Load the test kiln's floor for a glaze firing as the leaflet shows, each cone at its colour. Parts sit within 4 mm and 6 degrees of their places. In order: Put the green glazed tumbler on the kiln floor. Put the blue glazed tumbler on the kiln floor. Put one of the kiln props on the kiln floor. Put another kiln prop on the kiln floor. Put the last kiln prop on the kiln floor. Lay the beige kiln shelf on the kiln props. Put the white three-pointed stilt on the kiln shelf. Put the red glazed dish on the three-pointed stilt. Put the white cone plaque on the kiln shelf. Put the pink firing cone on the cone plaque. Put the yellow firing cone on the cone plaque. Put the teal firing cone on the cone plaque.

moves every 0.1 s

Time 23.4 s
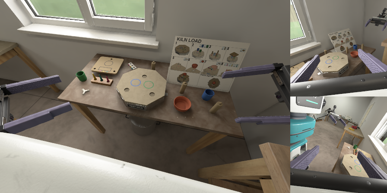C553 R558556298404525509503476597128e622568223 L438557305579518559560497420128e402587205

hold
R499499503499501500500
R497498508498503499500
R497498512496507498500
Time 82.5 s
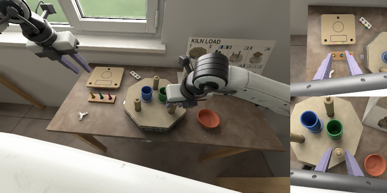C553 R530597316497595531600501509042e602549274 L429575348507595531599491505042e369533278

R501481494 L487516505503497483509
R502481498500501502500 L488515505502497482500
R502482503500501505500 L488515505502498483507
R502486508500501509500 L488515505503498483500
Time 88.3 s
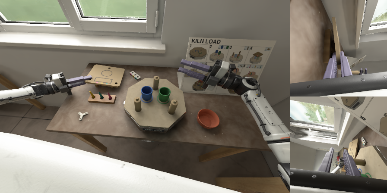C553 R540575358414500551500600500032e601582249 L418609374584518552515402509011e375550282

L530457500504509493500
L540458499503511492500
L546463499503513492500
L548468500503514492500
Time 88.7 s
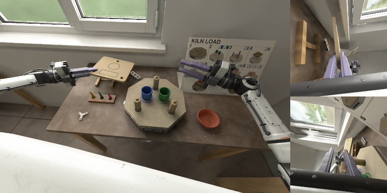C553 R540575358414500551500600500032e601582249 L431595374591513539512401506011e376546285

L550473499503514492500e519504523
L551476499503513492500e522503525
L551478499502512493500
L551479500502511492500
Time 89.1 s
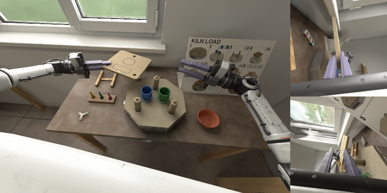C553 R540575358414500551500600500032e601582249 L453585373598506518505400502011e385546296

L550481501502507493500
L550483501501503495500
L547484502
L543486501
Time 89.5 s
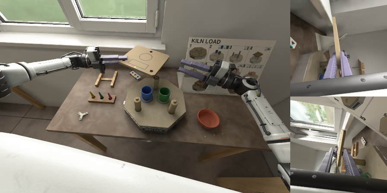C553 R540575358414500551500600500032e601582249 L478577374600502509502400500011e392546302

L532491501
L521492501
L510494501e506499504
Le503499502
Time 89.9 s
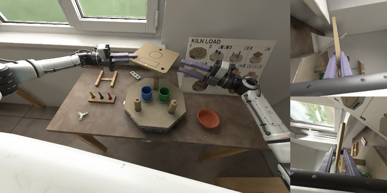C553 R540575358414500551500600500032e601582249 L489575375600502509502400500011e395546304

hold
R500500500
L500497499501500496500
hold
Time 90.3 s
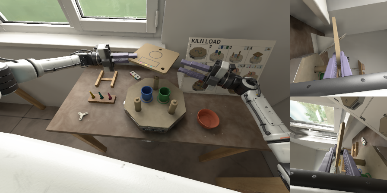C553 R540575358414500551500600500032e601582249 L489575375600501509501400500011e395545304

R498501501 L500497499500500496500
R493503505500500501500
R486503509
R478501513500500501500
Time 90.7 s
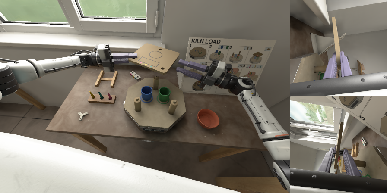C553 R538576360414500551499600500032e598582251 L489575375600501509501400500011e395546304

R474500515
R473500515500500501500 L500497499501500496500
R478499513
R484499509
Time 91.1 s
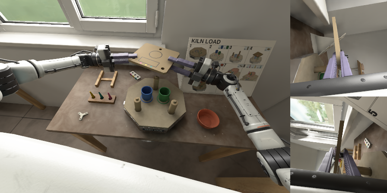C553 R526576367414498550498600500032e592582258 L489575375600500509500400500011e395546304

R490499505
hold
hold
hold
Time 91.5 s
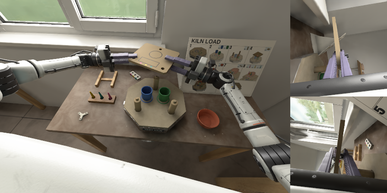C553 R523576369414498551498600500032e590582260 L489575375600500509500400500011e395546304

R500500499500500500468
hold
hold
hold
hold
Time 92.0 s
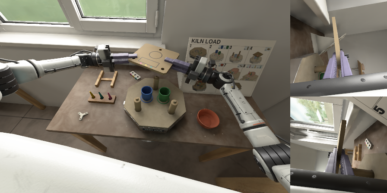C553 R523576368414498550498600500011e590582260 L489575375600501509501400500011e395546304

R500499500
L500496499501500495500
hold
hold
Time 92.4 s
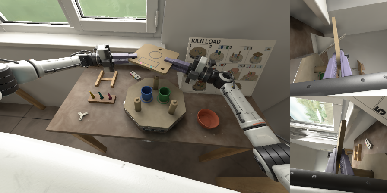C553 R523576369414499550499600500011e590582260 L489575375600500510500400500011e395546304

L500496499501501495500
hold
hold
L501497499500500500519
